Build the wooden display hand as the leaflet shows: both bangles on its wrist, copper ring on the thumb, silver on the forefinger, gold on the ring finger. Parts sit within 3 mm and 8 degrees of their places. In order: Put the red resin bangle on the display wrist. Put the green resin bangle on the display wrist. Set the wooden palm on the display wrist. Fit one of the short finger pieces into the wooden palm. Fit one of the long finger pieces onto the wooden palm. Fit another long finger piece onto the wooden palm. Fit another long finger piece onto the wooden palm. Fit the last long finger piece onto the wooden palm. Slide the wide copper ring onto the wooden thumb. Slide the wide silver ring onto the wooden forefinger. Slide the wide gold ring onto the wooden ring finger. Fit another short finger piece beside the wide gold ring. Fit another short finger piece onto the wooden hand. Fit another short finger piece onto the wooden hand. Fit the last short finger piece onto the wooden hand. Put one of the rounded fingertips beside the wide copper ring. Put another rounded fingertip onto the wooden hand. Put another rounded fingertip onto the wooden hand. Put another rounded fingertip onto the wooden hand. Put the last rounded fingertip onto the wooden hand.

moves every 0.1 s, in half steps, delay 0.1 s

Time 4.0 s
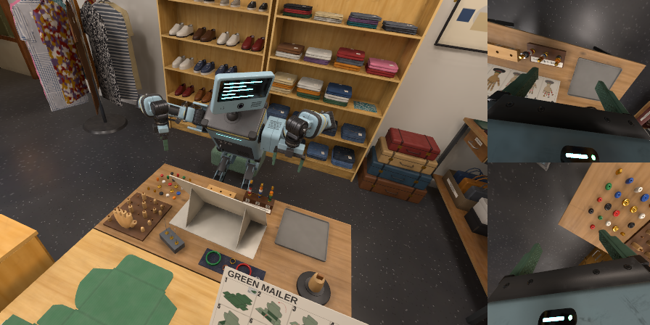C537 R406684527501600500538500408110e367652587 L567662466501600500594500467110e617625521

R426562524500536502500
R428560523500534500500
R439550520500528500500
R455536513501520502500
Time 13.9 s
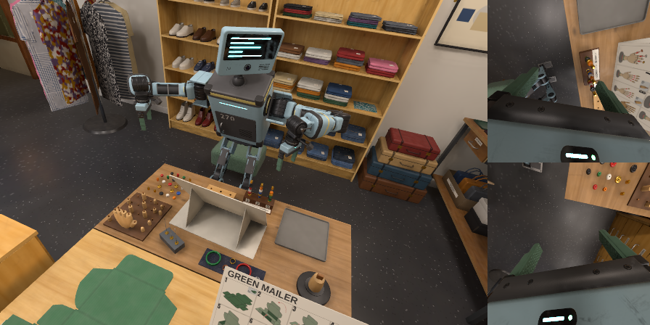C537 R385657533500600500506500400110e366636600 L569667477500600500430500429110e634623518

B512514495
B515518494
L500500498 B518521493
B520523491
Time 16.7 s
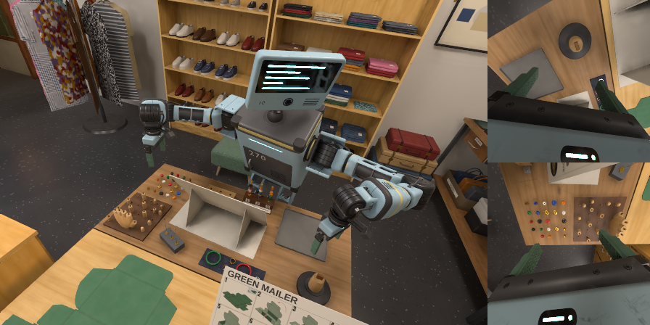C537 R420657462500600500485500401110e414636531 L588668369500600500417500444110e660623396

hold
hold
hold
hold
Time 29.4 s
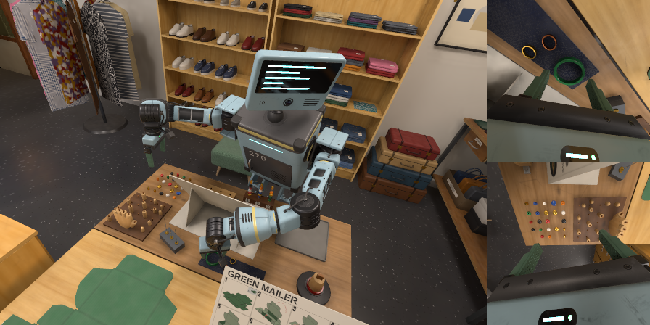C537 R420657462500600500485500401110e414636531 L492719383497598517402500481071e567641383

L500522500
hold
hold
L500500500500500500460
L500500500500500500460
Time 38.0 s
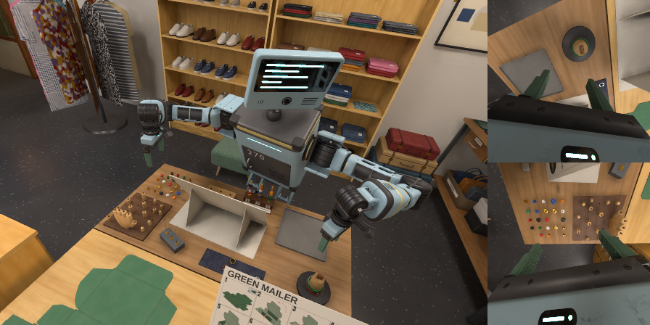C537 R417657462500600500486500401110e411636531 L591670371500600500420500439071e661626401

B504469511
B504467512
B504466513
B504467513
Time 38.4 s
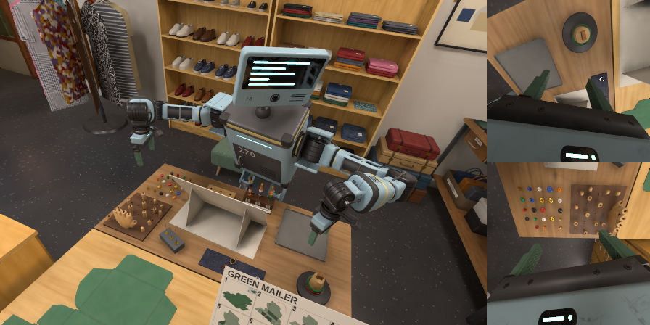C537 R406657462500600500490500401110e398636531 L583670378500600500423500437071e652626409

B504470512
B503473510
B503478508
B502484506
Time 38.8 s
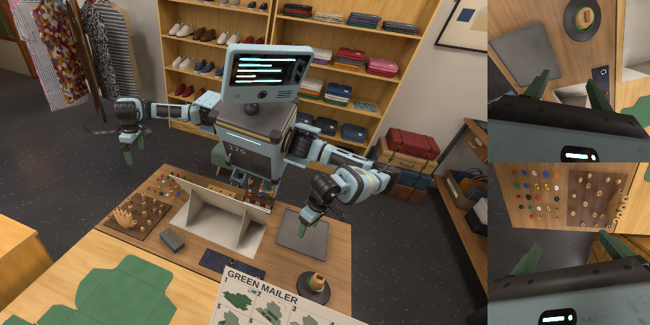C537 R395657462500600500493500400110e384636531 L575669384500600500425500434071e643626418

B501491504
hold
hold
hold
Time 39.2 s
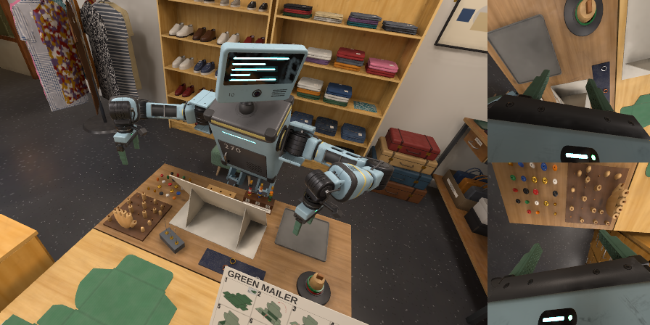C537 R391657462500600500494500400110e380636531 L572669386500600500426500433071e640626421

hold
hold
hold
Re500484508
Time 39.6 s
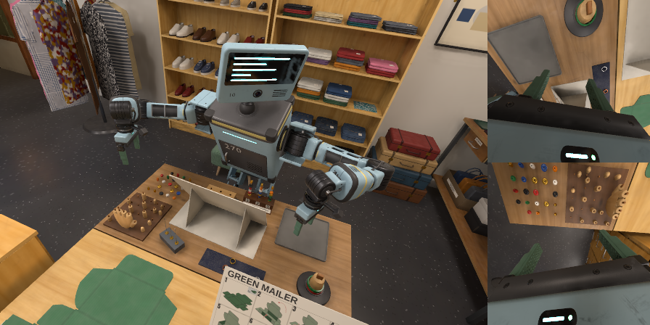C537 R392657462500600500494500400110e380636531 L572670386500600500426500433071e640626421

Re499476510
Re500470515
Re501472513
Re501470513
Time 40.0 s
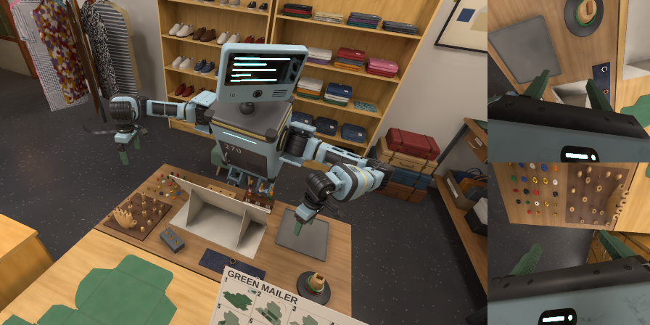C537 R392658462500600500494500400110e380632532 L573670386500600500426500433071e640626421

Re500478506
Re500480506
Re502476509 Le500500502
Re504474509 Le498500500
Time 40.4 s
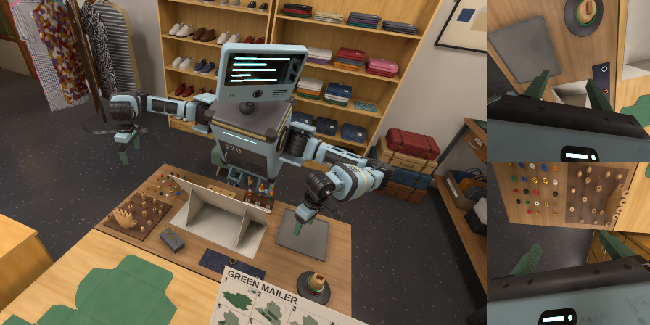C537 R392657462500600500494500400110e380626534 L572670386500600500426500433071e640626421

Re504476507
Re504476509
Re505474505
Re504476507
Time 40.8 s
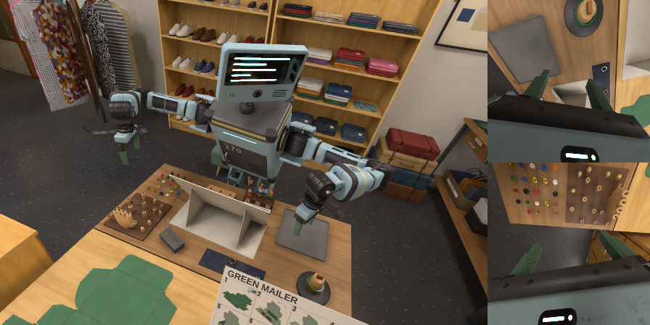C537 R392657462500600500494500400110e381621536 L572670386500600500426500433071e640626421

Re505478505
Re505476503
Re507472506
hold
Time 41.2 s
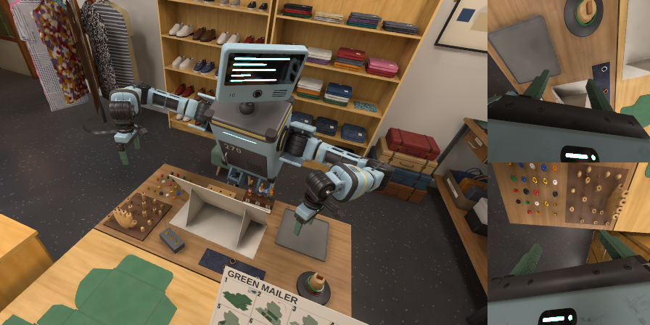C537 R392657462500600500494500400110e382615537 L572670386500600500426500433071e640627421

R500500502
hold
hold
hold
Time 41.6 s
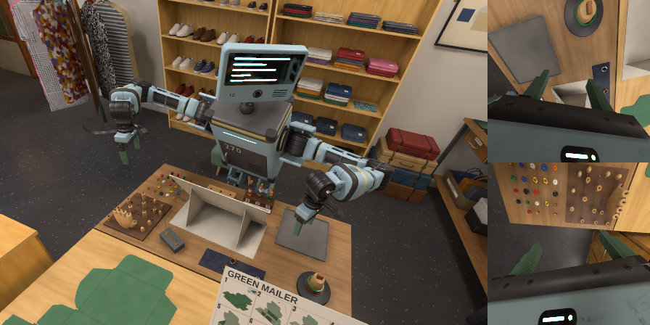C537 R392657462500600500494500400110e383613538 L572670386500600500426500433071e640627421

R499508481500504500460
R498518458500506500460e497500462
R499532432500510500460e498500435
R498542413500514500460e503496416
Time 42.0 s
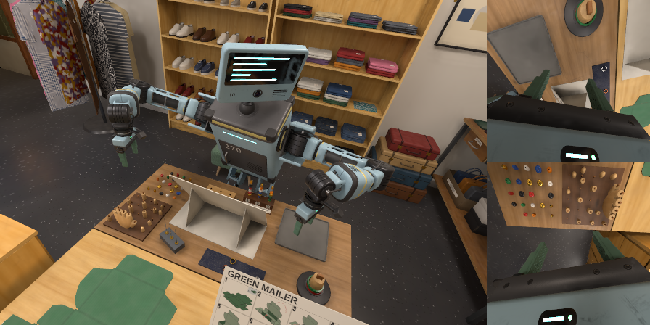C537 R392660456500600500491500400081e382613534 L572669386500600500426500433071e640627421

R496548404500516500467e509494407
R496550402500518502500e514500405
R496552404500518502500e520502406
R497558406498516500500
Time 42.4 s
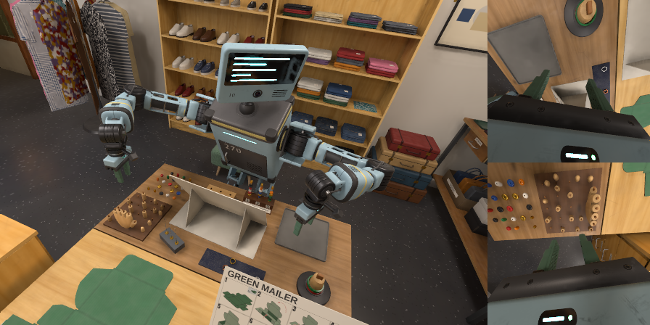C537 R391670435500600501479501402040e384612514 L572670386500600500426500433071e640627421

R497568417498516500500
R497574431498516501500
R499570456500512502500
R499554481500508502500
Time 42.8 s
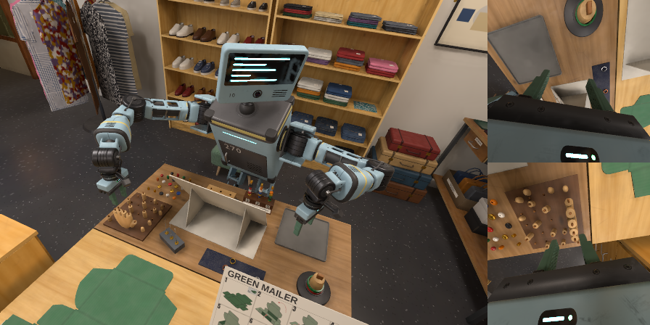C537 R390685419500600501467501405040e389617496 L572670386500600500426500433071e640627421

R499530496
hold
hold
hold
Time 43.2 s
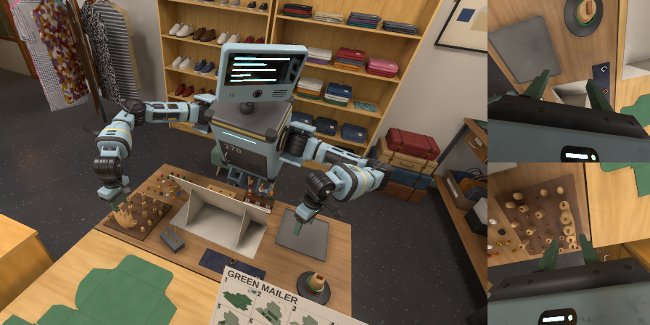C537 R390691418500600500465500406040e390621493 L572669386500600500426500433071e640627421

hold
R498522500
R498548500
R500568500
R500574500
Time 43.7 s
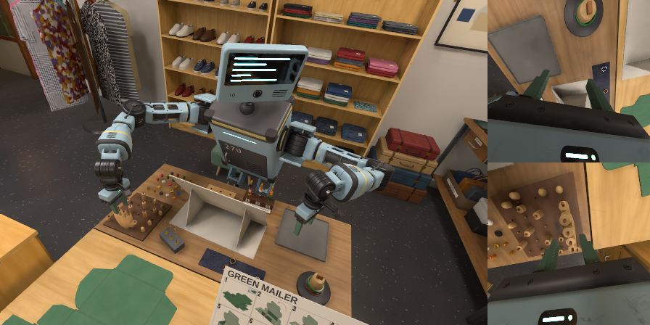C537 R390695417500600500465500406040e390623492 L573670386500600500426500433071e640627421

R500570500e505526489
R500556500
R502530500498500500500
hold
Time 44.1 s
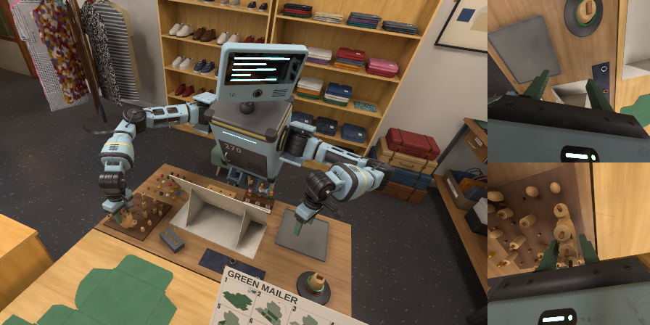C537 R390710417500600500465500406040e391629489 L572669386500600500426500433071e640626421

R500500500
hold
R500500500500500500460
hold
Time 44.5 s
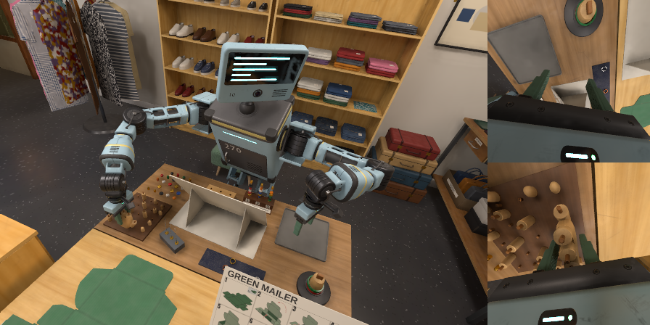C537 R390711417500600500465500406040e391630490 L572670386500600500426500433071e640626421

hold
hold
R500500500
hold
hold
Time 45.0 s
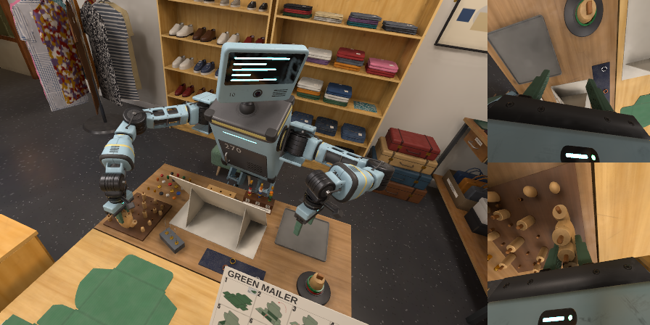C537 R390711417500600500465500406025e391630490 L572670386500600500426500433071e640626421

R500484500
R502466500500502500500
R509448498500510500500
R520440495500518500500
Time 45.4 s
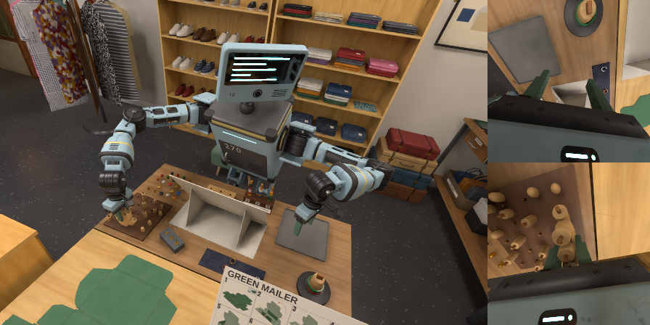C537 R390706417500600500463500407025e390628490 L572670386500600500426500433071e640626421

R537426493500526500500
R550418492500532500500
R554418491500534500500
R554422491502534499500e515452491
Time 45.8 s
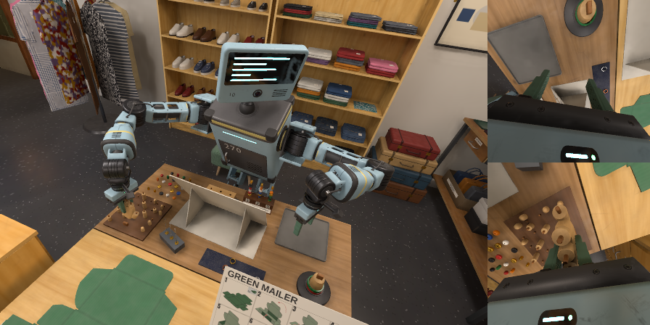C537 R399690416500600499445499416025e391621491 L572670386500600500426500433071e640626421

R554422491502534499500
R552426491500532500500
R543444494500524500500
R530458497500518500500
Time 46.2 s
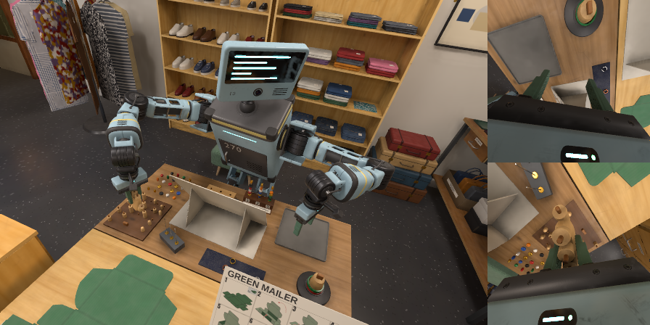C537 R410674414500600500427500432025e394611489 L573670386500600500426500433071e640626421

R515478498
R504492499
R500500500
hold
B500501501
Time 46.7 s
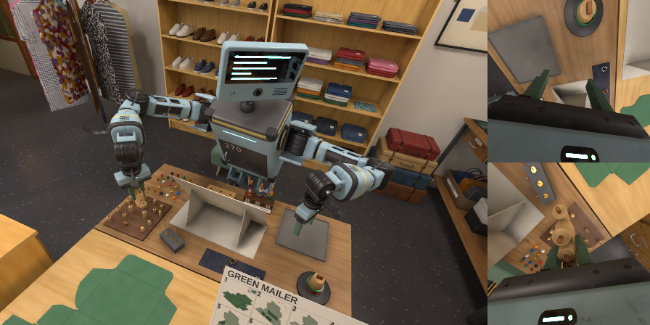C537 R413670414500600500423500436025e396608488 L572670386500600500426500433071e640626421

B499504504
B497509512
B496515521
B494522529
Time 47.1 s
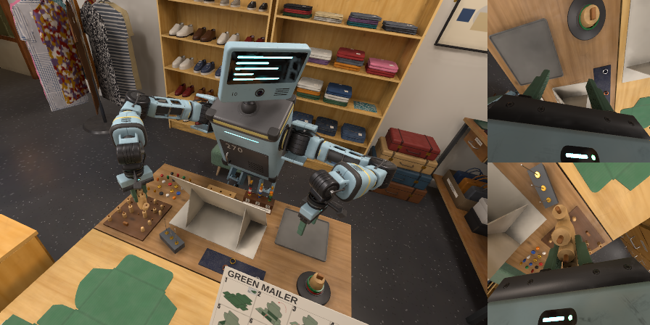C537 R418671411500600500424500435025e398608486 L578669387501600500427500431071e643626423

B492527535
B491530540
B490532544
B490534546
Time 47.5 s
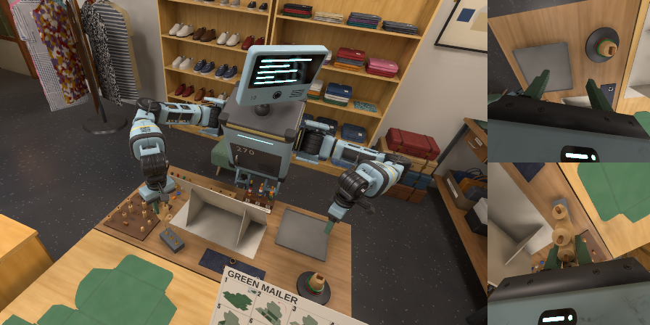C537 R443670397500600500432500427025e413608471 L605670391500600500435500424071e664626433

B490534546
B490532544
B491530540
B492526535
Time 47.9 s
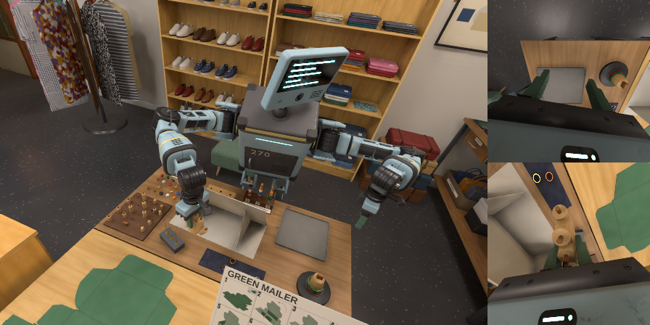C537 R475670385500600500443500418025e436608454 L636670401500600500446500416071e689626451

B494521528
B496515521
B497509513
B499504506
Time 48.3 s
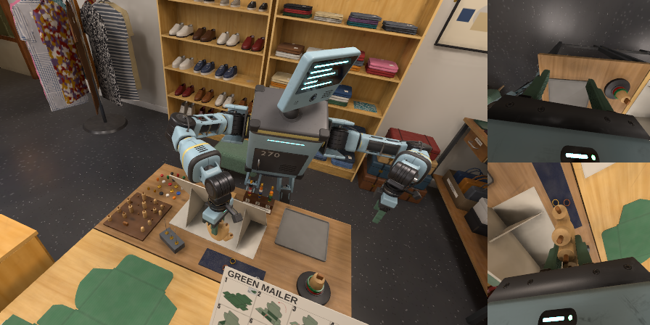C537 R495670380500600500449500414025e451608444 L654670409500600500453500412071e704626464

B502505507
B505510516
B507518527
B509525536
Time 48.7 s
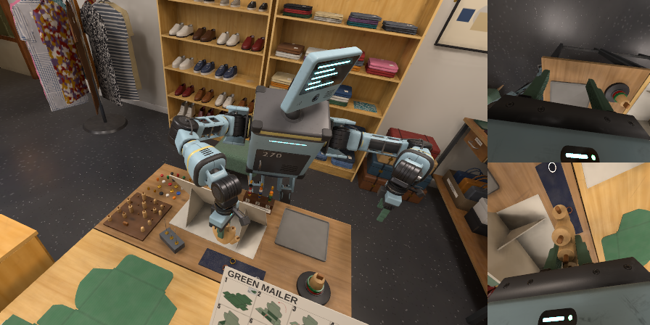C537 R501670376500600500453500412025e456608440 L660669411501600500456500410071e708626468

B510530543
B511533548
B511534551
B511534552
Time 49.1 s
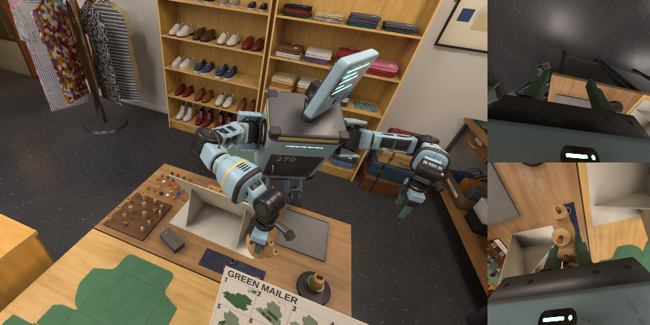C537 R534670363500600500465500406025e479608422 L686670419500600500469500405071e725626481

B511533550
B511530545
B509525538
B507520531
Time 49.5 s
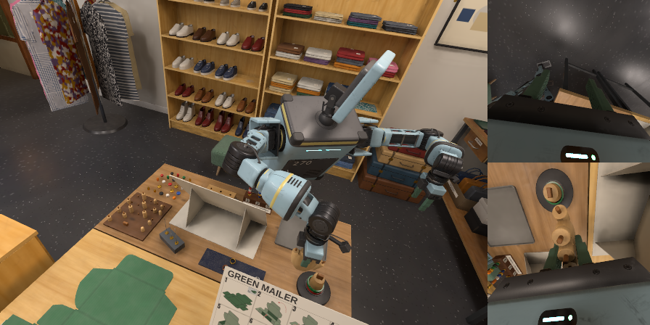C537 R571670355500600500479500402025e508608404 L713670431500600500483500401071e742626499

B505514522
B503507511
hold
hold
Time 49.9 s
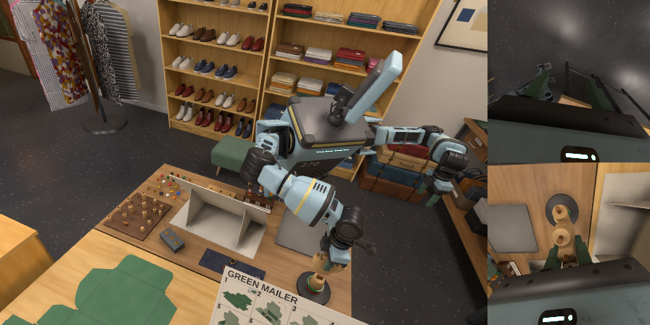C537 R585670353499600500484500401025e522608397 L723670437500600500489500401071e750626508

hold
hold
hold
hold
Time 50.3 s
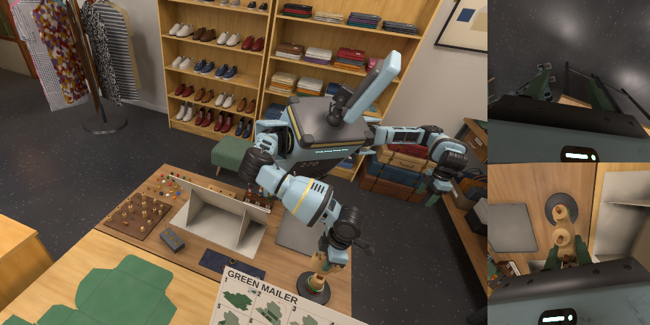C537 R584670353500600500484500401025e521608397 L722670437500600500488500401071e749626508

hold
R501502502500502500500
R511512513500508500500
R522524528500516500500
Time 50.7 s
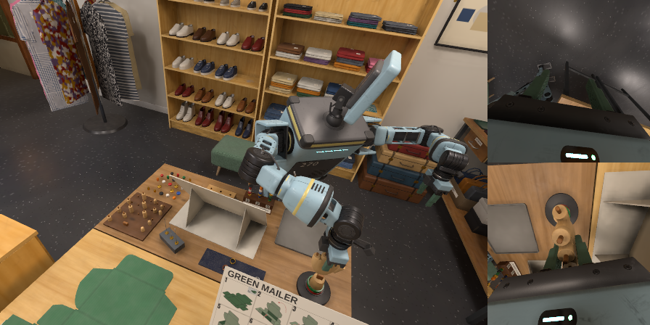C537 R584671353500600500483500402025e522608397 L722670437500600500488500401071e749626508

R535540542500526500500
R539552549500530500500
R530554537500526500500
R515546520500516500500
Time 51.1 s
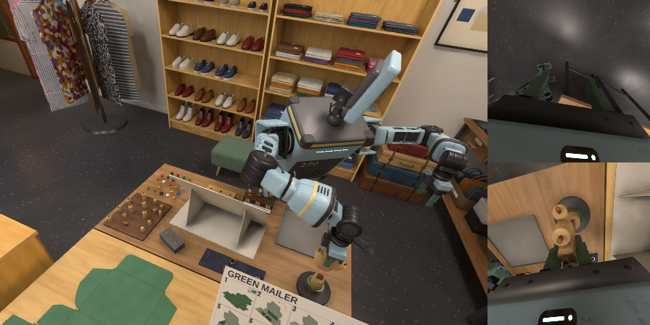C537 R591680362500600500465500406025e524610396 L722670437500600500488500401071e749626508

R506528508500508498500
hold
hold
hold
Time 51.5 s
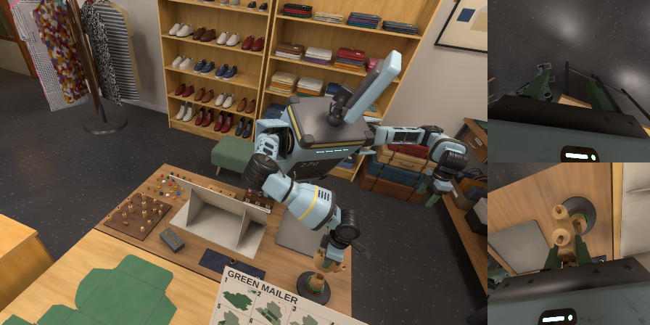C537 R593685363500600500459500409025e525613395 L722670437500600500488500401071e749626508

hold
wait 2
R495500488
R491500477
R490504473502500500500
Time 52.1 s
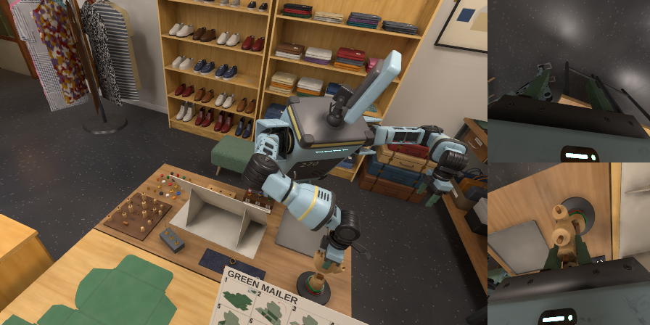C537 R592685362500600500460500409025e525613395 L722670437500600500488500401071e749626508

R492504475
R494502484
hold
R500500500
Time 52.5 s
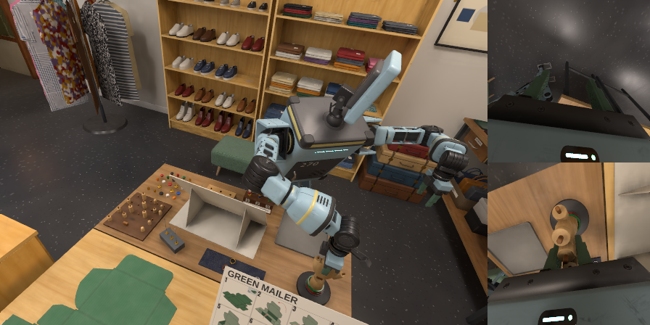C537 R590686357500600501460501409025e526614394 L722670437500600500488500401071e749626508

R500502500
R500508500
R500516500
R500520500
R500520500e504500499
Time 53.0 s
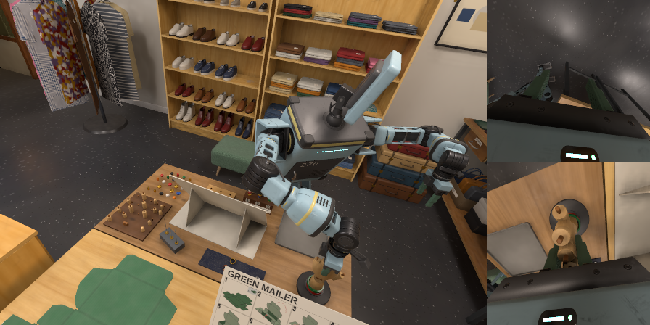C537 R590688357500600501460501409025e526615394 L722670437500600500488500401071e749626508

R502518500e507502498
R500516500
R500512500
hold
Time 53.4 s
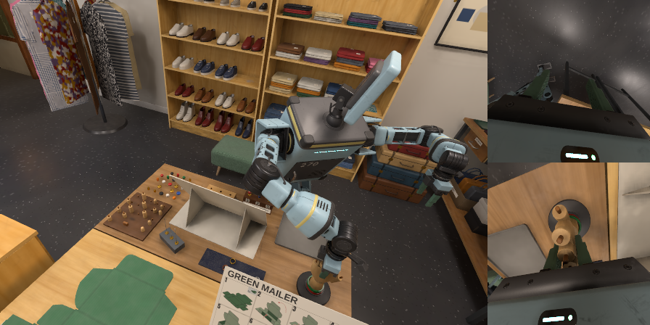C537 R590692357500600501460501409025e526617394 L722670437500600500488500401071e749626508

hold
hold
R500502500500500500515
hold
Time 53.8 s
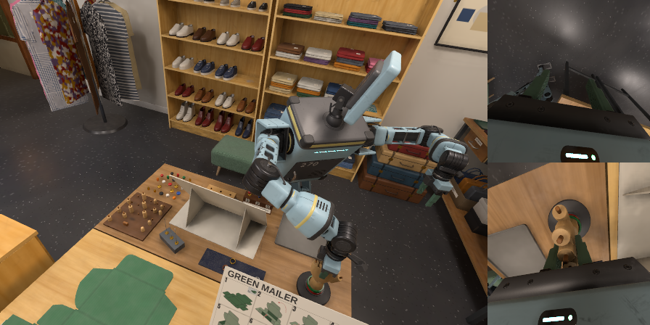C537 R590692357500600501460501409025e526617394 L722670437500600500488500401071e749626508

R500502500
hold
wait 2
R500482500
R500464500
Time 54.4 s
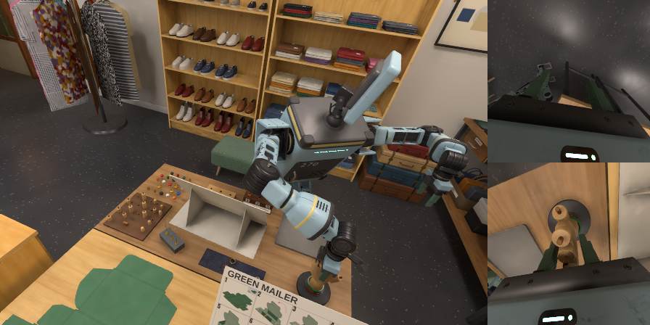C537 R590693357500600501460501409040e526617394 L722670437500600500488500401071e749626508

R500446500
R500438500
R499434498500502500500
R495434497
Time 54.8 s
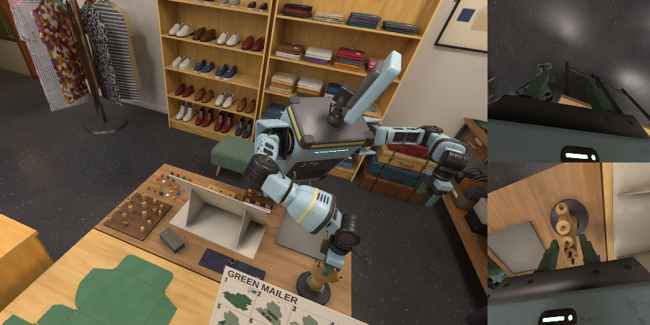C537 R590682358500600501460501409040e525612395 L722670437500600500488500401071e749626508

R476434490500502500500
R459438483500504500500e476474514
R459454483e476478514
R468472488500502502500
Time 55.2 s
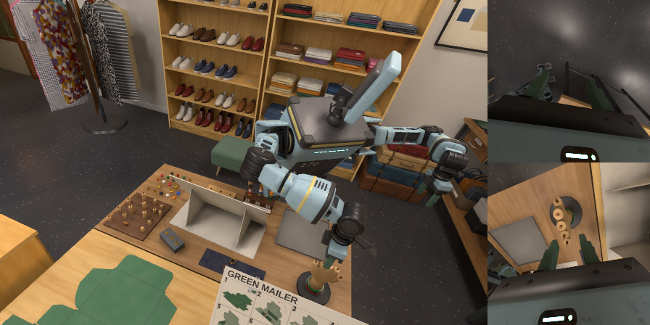C537 R586668356500600501457501409040e522607397 L722670437500600500488500401071e749626508

R483488494500502502500
hold
hold
hold
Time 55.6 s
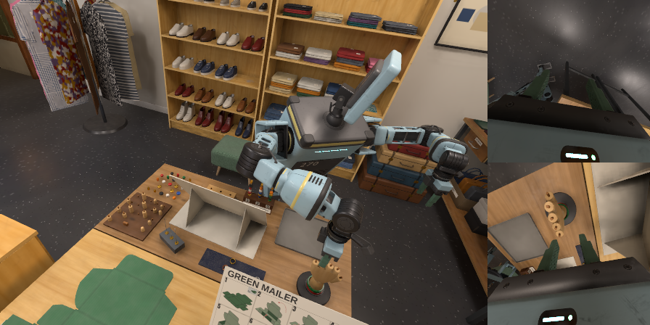C537 R581664354500600500456500410040e519605399 L722670437500600500488500401071e749625508

B500499499
B500496495
B499492489
B499488484
B499484479
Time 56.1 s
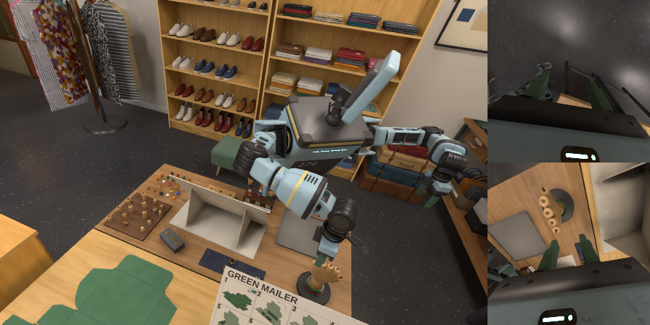C537 R576664354500600500454500411040e516605400 L718670434500600500486500401071e748625506

B499481474
B498477469
B498474464
B497471460
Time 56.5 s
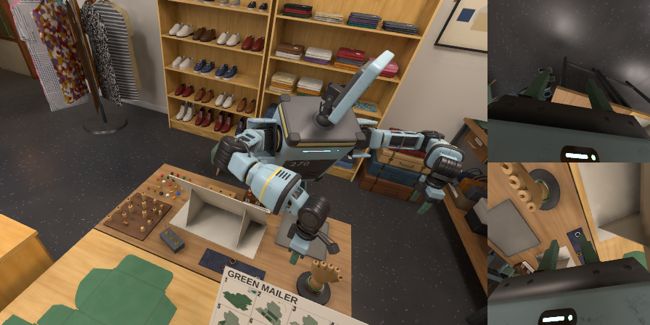C537 R555664355500600500447500415040e500605405 L703670423500600500478500402071e739625493

B497469457
B497466454
B497465452
B496464450
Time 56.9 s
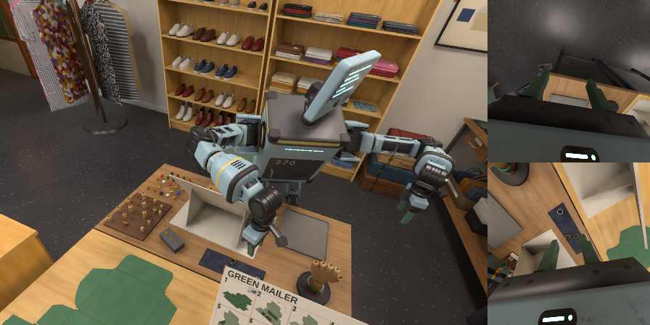C537 R521664361500600500436500423040e475605417 L677670408500600500465500406071e723625473

B496463449
B496462448
B496462448
B496462449
